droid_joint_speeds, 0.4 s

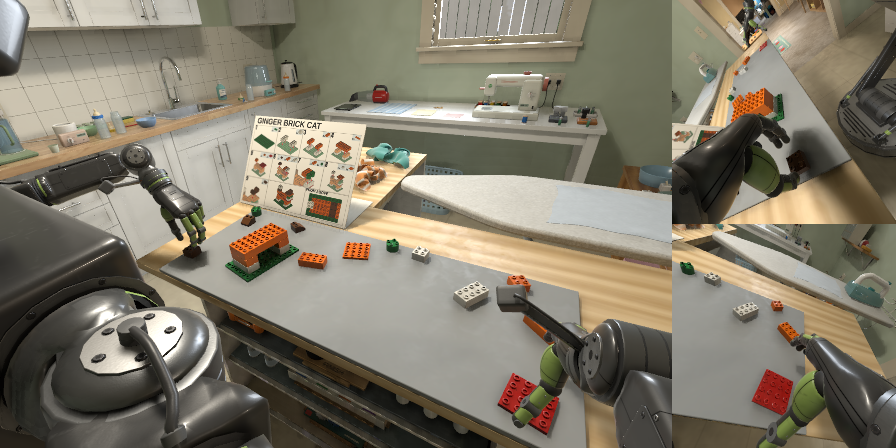R joints 81 108 -89 113 90 -42 22, 367 -479 66, 5 24 -97, 98 -20 -1, 96, tips 15 -31 112, 21 124 112, 4 124 113, -12 124 110, -29 121 89. L joints 44 73 -41 105 113 -78 -62, 386 298 60, 1 -3 -100, -6 100 -3, 46, tips 15 -16 124, 24 -77 125, 6 -77 125, -10 -40 66, -21 -39 59. Torso joints 376. Base. Camera 0 -407 490, 72 47 -51, 52 -86 -6

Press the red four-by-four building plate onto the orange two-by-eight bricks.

[-0.01, 0.00, -0.02, -0.03, 0.02, 0.03, -0.03, 0.00, 0.000, 0.000, 0.000, 0.000, 0.000, 0.000, 0.000, 0.000, 0.000, 0.000, 0.000, 0.000, 0.000, 0.000, 0.000, 0.00, 0.00, 0.00, 0.00, 0.00, 0.00, 0.00, 0.53, 0.000, 0.000, 0.000, 0.000, 0.000, 0.000, 0.000, 0.000, 0.000, 0.000, 0.000, 0.000, 0.000, 0.000, 0.000, 0.000, 0.000, 0.000, 0.000]
